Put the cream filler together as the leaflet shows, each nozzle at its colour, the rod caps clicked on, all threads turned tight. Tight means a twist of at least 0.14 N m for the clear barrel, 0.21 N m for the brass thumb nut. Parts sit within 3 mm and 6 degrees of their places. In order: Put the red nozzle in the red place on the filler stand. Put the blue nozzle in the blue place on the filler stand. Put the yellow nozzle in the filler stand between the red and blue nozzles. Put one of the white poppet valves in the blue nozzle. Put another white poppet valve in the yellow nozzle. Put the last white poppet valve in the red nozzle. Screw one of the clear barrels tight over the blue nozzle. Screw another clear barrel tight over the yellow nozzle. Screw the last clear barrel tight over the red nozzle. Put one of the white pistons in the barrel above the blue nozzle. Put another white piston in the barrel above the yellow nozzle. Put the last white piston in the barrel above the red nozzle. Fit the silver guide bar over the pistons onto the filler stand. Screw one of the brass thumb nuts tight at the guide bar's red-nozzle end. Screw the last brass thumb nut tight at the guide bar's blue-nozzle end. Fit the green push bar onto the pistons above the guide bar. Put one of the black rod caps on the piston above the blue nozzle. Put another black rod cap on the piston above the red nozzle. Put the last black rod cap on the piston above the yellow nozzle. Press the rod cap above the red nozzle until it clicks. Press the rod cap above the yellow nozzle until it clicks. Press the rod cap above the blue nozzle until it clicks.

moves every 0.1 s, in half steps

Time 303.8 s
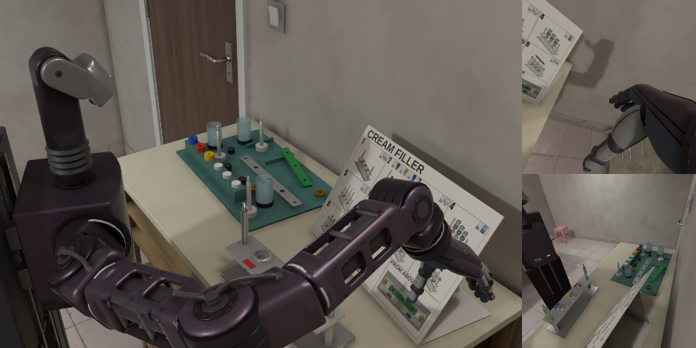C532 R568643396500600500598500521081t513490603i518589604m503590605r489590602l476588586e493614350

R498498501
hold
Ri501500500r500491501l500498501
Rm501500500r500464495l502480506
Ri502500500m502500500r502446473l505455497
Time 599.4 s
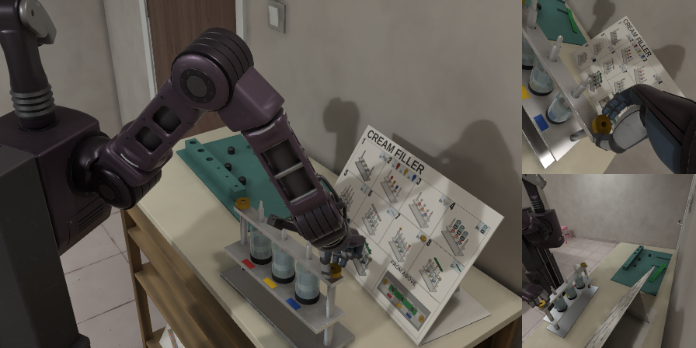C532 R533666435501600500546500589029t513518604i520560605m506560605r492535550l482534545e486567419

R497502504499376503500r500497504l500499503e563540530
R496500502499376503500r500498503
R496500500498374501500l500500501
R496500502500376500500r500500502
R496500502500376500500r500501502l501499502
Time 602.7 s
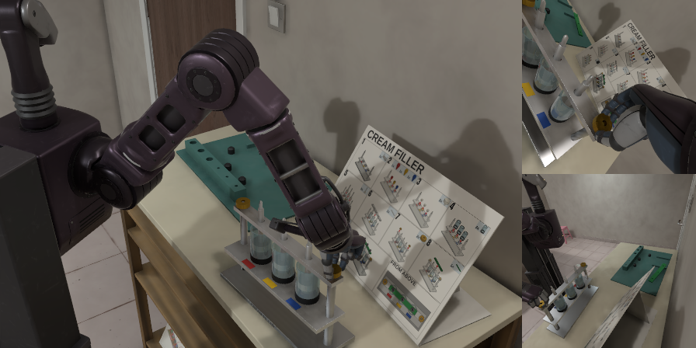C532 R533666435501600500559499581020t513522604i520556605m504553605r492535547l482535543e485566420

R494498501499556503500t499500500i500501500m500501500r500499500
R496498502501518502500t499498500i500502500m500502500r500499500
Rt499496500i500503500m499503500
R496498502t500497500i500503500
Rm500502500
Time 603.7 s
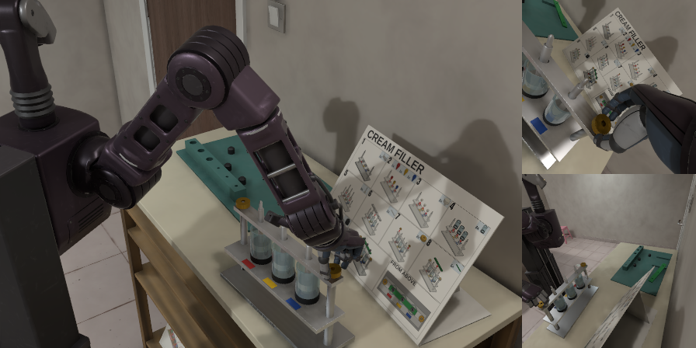C532 R533665435501600500555499583030t512517604i520560606m504560606r492534550l482534545e484566419

R497502504499378503500r500500503l501499504
R496502502499374503500t500501500r500501503l500500503e559544521
R494500501500376500500
R494500501500376500500r500500503
R496498502500376500500l500500501
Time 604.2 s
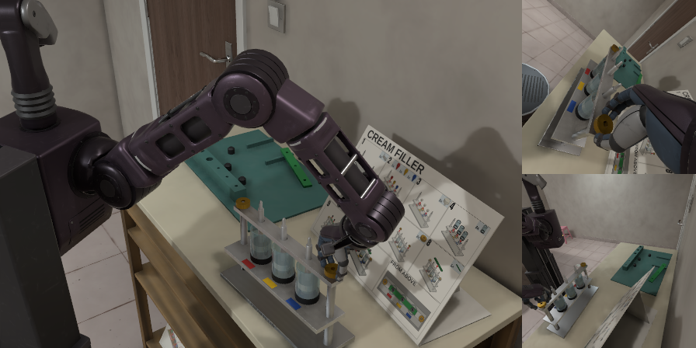C532 R532666435501600500453500588029t512518604i520560606m505560606r492534554l481534548e498575424

R499500503498378501500e541534529
R497500504498378501500l501499502
R497500504497402499500t500504500i500494500m500494500r500500501
R499500503499446498500
Rt500504501i499494500m500494500
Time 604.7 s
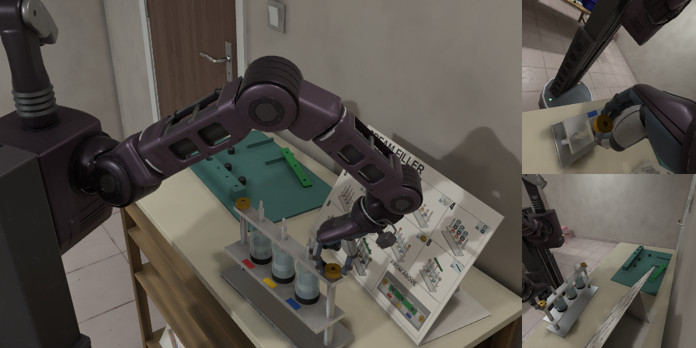C532 R533666435501600500405501531024t513520604i521557606m505557606r492534556l482533550e504580430

Rt500504500i499496499m500497499
Rt501515496i498492498m500493497r500500498l500500498
R500500500500500500500t502524491i498488495m500489494
Rt503526490i498486495m500487494r500500497
R498498501500508500500t502526490i498484495m500485494l501500498e502502504
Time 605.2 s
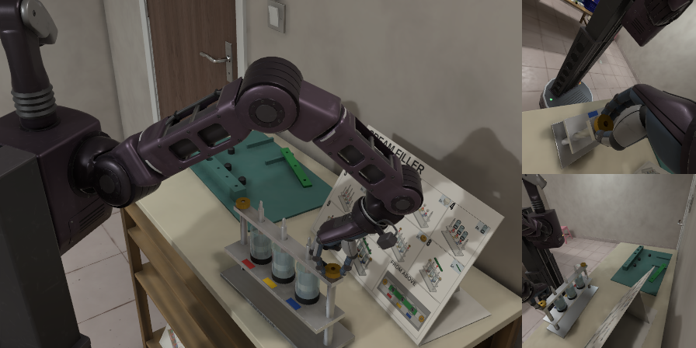C532 R533666435501600500405500531021t513523604i520556605m505557605r492534553l482533548e504580430

R496498502500548500500r500500498e497498493
R496498502500592500500r500500498l501500498
R498498501500618500500t503526490r500500498l500500498
R498498501500626500500
R500498500500626500500r500500498l500500498e462466481
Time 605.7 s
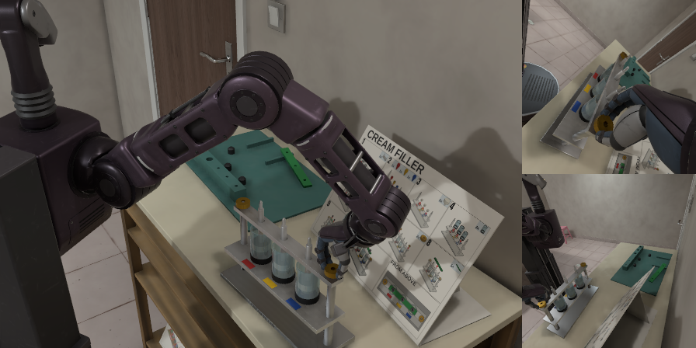C532 R532666435500600500459500591021t512522604i521555606m506556606r492534551l482533546e499576426

R500498500502624499500
R500498500502624499500
R500498500502626499500t504526490r500501498l500501499
R502498499500624500500e444464480
R502498499500616500500t503520494i498489497m499488496
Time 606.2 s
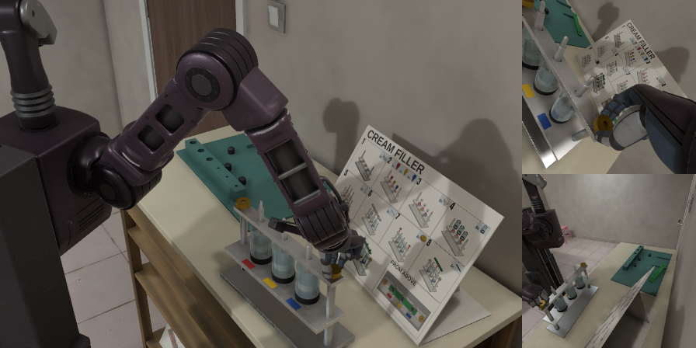C532 R533666435500600500560500580021t513522604i521555606m506556606r492535548l482534544e487567421

R497498499498578501500t500507498i499496499m499496499r500499501l500499500
Rt498499500i500501500m500502500
Rt499497500i500503500m500503500
R500498500499500498500t499495500i500504499m501504499
Rt500496500i499504499m500504499r500500503l500500501
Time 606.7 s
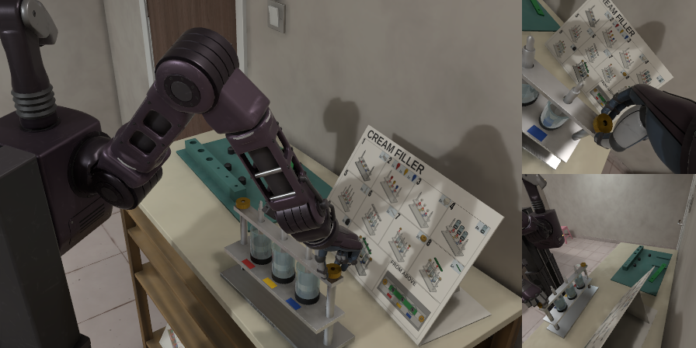C532 R532666435500600500577500563029t512519604i521560606m506561606r492534549l482533544e481565415

Rt500498500m499502499l500501503
R499500503i499501500m499500500r500499503l500500504
R500500504500492500500i499499500r500500502
R502500504499452498500m500499500
R500500504499408498500i500499500m500499500r500500502l500500501
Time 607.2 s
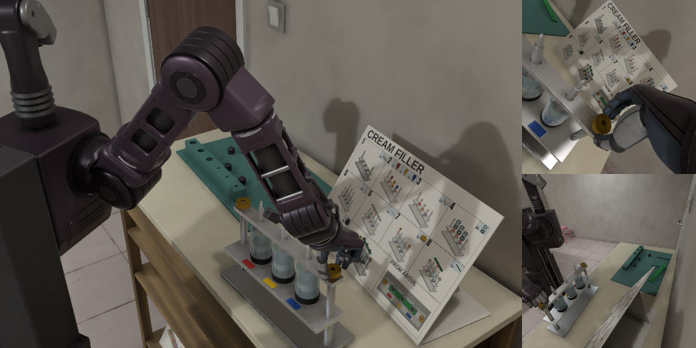C532 R533665435502600500563499577031t512517604i520561605m505561605r492533553l482533548e483566417

R497502504498380501500l500500501e567530543
R496502502499376503500r499501502l500500502
R496500502499376503500
R496498502498376501500
R496498502498376501500
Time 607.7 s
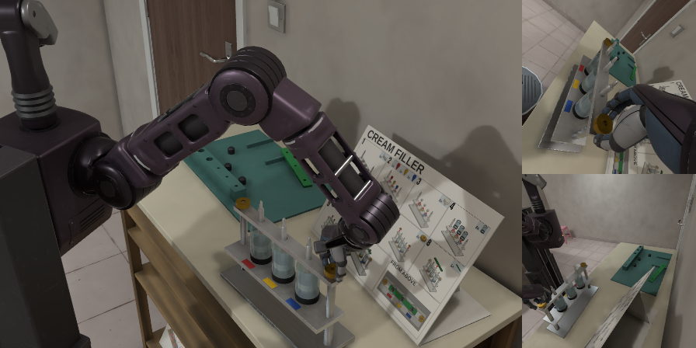C532 R533666435501600500463500593031t512517604i520561605m505561605r491534555l482533550e497574424

R496500502500376500500e544538523
R496500502500378500500
R496500502500384500500t500505500i500495500m500495500
R499500503498422501500
R499500503498466501500t500505500i500495500m500495500e510506520
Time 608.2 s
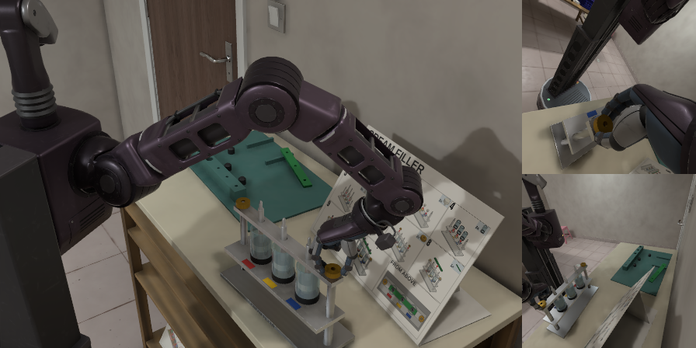C532 R533666435500600500405500532025t512520605i520558605m505558606r491534555l482533550e504580430

R498500501t500501500i500499500m500499500
Rt501511498i499495499m500495498r500500499l501500499
Rt502521493i498490497m500490496r500500497l501500498
Rt503527490i498487496m499487494
Ri499487496l501500498
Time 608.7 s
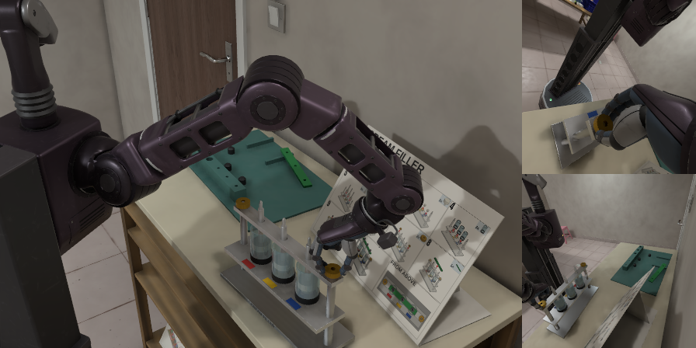C532 R533666435500600500405500531021t513523604i520557605m505557605r491534553l482533548e505580432

R496498500500526500500i499485495m499486494r500500498l501500498
R496498500500570500500m500486495r500500498
R497498499500608500500m500488495r500500498l500500498
R497498499502622499500e471476472
R497498499500626500500t505526490r500500498l500500498
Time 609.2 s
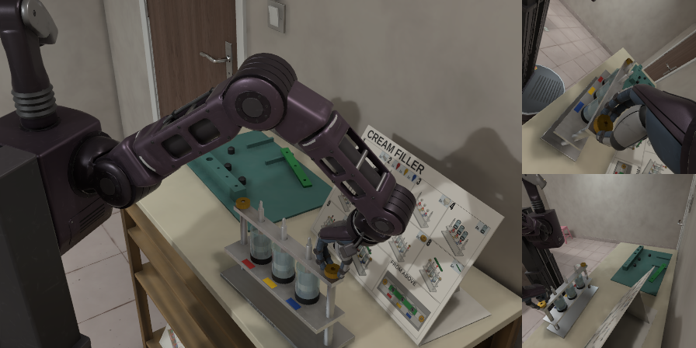C532 R533666435500600501448500586020t511523604i521556605m504556605r492534551l482533546e501578427

R498498501500626500500
R498498501500628500500
R498498501500628500500r500501498l500501499e447458487
R498498501500624500500
R501498502499624498500
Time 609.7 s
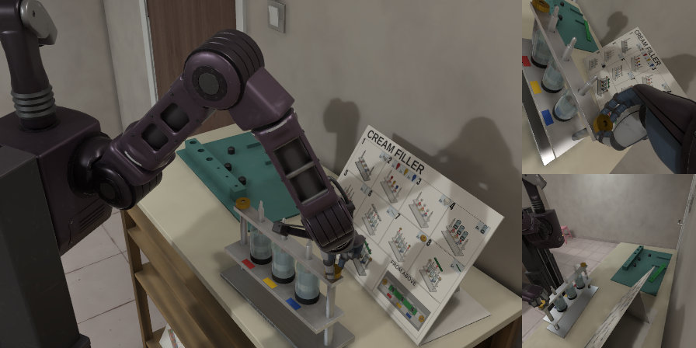C532 R533666435500600500551500586020t511523604i521556605m504555604r492534548l482534544e489568423

R498498501500600500500t502513496i498493498m500494498
R496498500501552502500t499501500i500501500m500501500r500499501l500499501
Rt500498500i500502500m500502500
Rt500495500i500503500m500503500
Rm500503500
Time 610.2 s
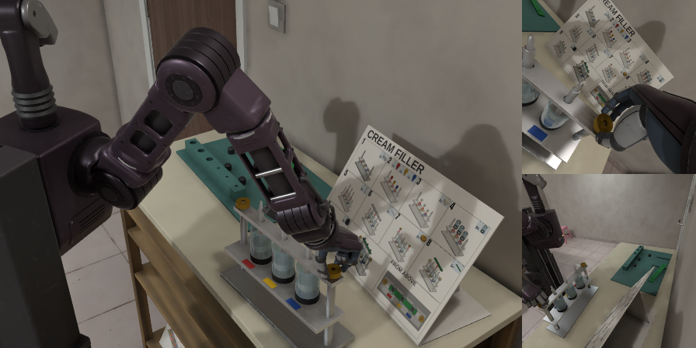C532 R532666435500600500577500564027t511520604i522560605m504559605r492533549l482533545e481565416

R499498503499500498500i500502500
Rt500498500i500499500m500501500r500500501
R499500503t501499500i499500500m501500500r500500502l501500501
R501500502499474498500m501500500r500501504e525500530
R502500504499428498500l500501503
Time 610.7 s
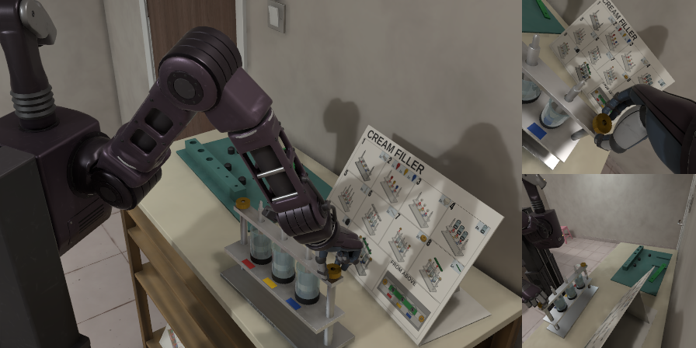C532 R533666434501600500570499572030t512518604i521561605m505560605r492534552l482533546e482565417

R500500504498392501500t501500500r500500503l500500503
R497502504497378504500l500500503
R496502500499376503500r500500502
R496500500500376500500r500500502l500500501
R496500502500376500500l500500501e551544518
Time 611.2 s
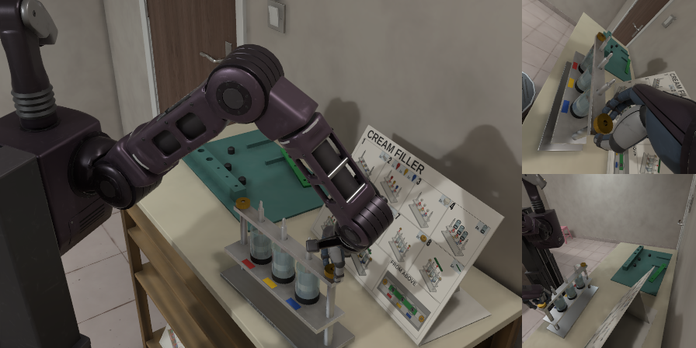C532 R533666434501600500473500596030t512518604i520561605m505560605r492534555l482533549e496573424

R497500504498376501500l500500501
R497500504498378501500
R496498502500378500500
R496498502500402500500t500504500i499495500m500495500e522516536
R496500502500444500500e515506541
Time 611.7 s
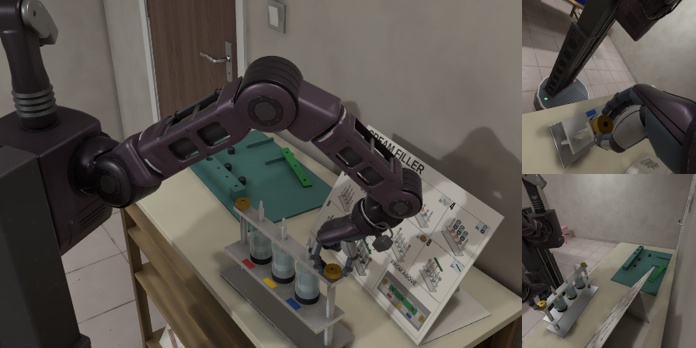C532 R533666435500600501406500534026t512519604i520559605m505558605r492534556l482533550e504580430

Rt500504500i500495500m500495500
Rt500499500i500495500m500501500
Rt500505499i500498499m500498499
Rt501516496i499494498m500493497r500500498l500500499
Rt502524493i498490497m500489496l501500498
Rt501519495i499492498m500492497r500500497
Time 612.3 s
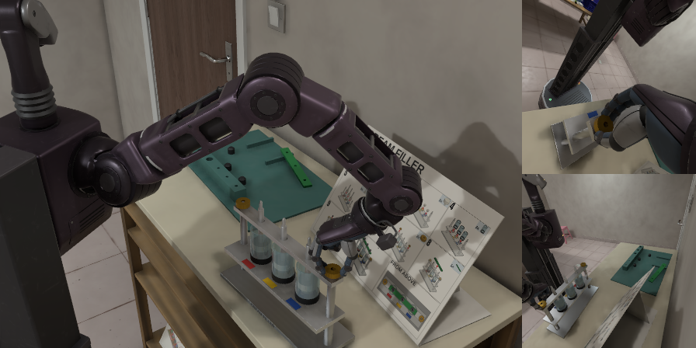C532 R532666435500600501405500531023t513521604i520556605m505556605r492534555l482533549e505580434

Ri499491498m500491497l501500498
R499498503r500500498l500500498
Rr500500498e502504490
Rr500500498l500500498
hold
Rr500500498l500501498
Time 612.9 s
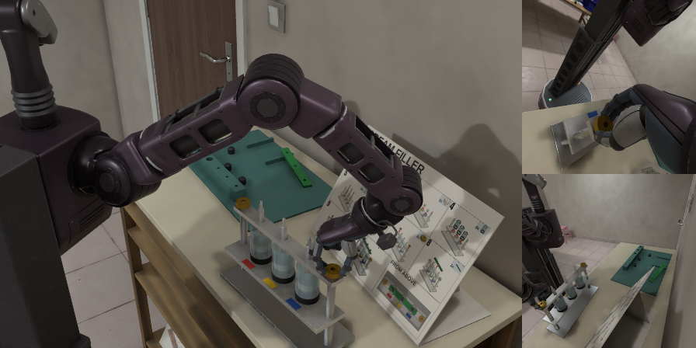C532 R533666435500600501405500531022t514522604i520555605m506556605r492534550l482533545e505580433

hold
R499500503500508500500
R499500503500546500500t500518495r500501498l500501499
R499498503500590500500
R499498503500618500500t500520493i498490496m499490496l500501499
R499498503500626500500t501523492i498489496m499488496r499501499
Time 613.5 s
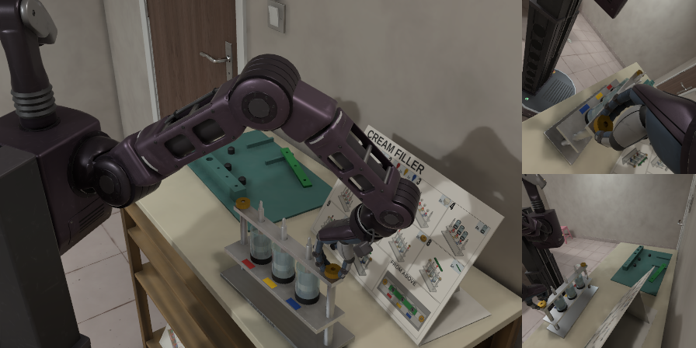C532 R532666435500600500432500573022t513522604i520555605m506556605r492534548l482535543e502578428

R499498503500626500500t502525491i498488496m499487495e462466481
R499498503500624500500
R501498502500624500500r500501499
R501498502500626500500
R503498501501626497500e444464480
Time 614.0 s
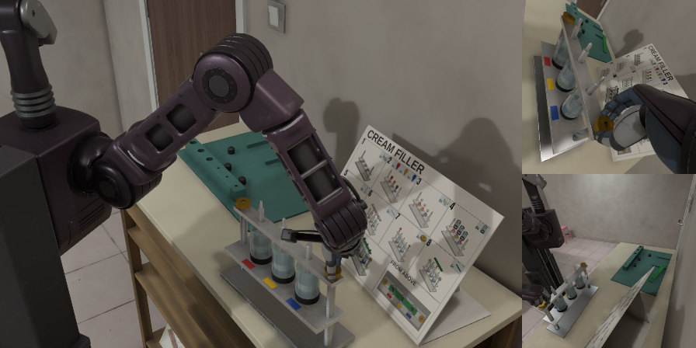C532 R532666435500600500521500598021t512522604i521555605m505556605r491536547l482535543e491569424

R503498501499618498500t502519494i498491497m499490496
R500498500498578501500t500507498i499497499m500497499
Rt499499500i500501500m500501500
R502500499500506500500t500497500i500503500m500503500
Rt500496500i500503500m500503500
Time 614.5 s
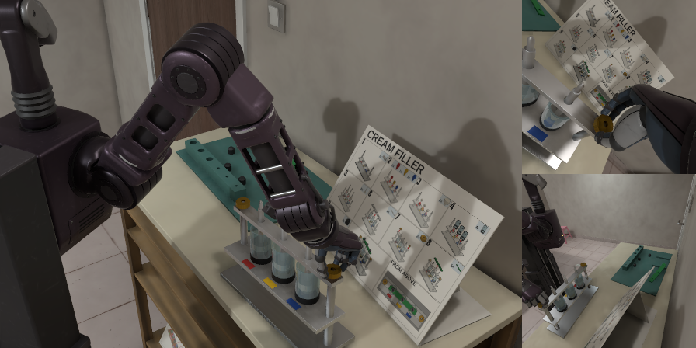C532 R532666435500600500577501563024t512521604i521557605m505558606r492536547l482535543e482565419

Rm500503500
R499498503i500501500m500501500
hold
R499498503499492498500
R502498504499454498500r500500501l500500501
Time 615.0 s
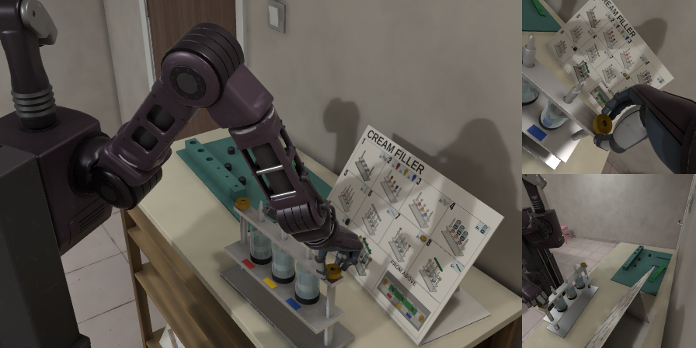C532 R533666435501600500575500566030t512518604i521560605m505561605r492536547l482535543e482565419

R500500504499412498500i499501500r500497503l500498502
R497502504499384503500r500498505l501497503
R496502502499378503500r500499503l500499503e562540523
R496500502498376501500r500500502l500500503
R496500502500376500500t500501500r500501503l500500502
